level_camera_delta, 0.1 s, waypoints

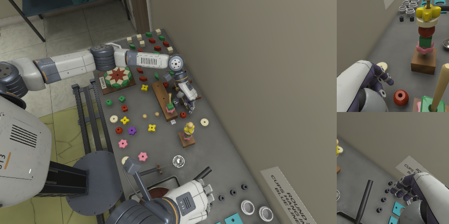R 38 495 2, 0 100 0, 93 0 37, 70, tips 15 5 124, 21 89 126, 4 90 126, -12 90 121, -28 92 108. L 65 718 382, -23 90 -36, -84 0 54, 39, tips 15 -9 124, 15 -84 125, 6 -43 74, -10 -40 66, -22 -39 59. Camera 773, -1 89 45, 100 1 0

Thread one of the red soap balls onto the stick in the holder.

R501500500500500500499t500500501i500500500m500500500r500500500l500500500 L505504487501510499501t500500500i500500500m500500500r500500500l501499499
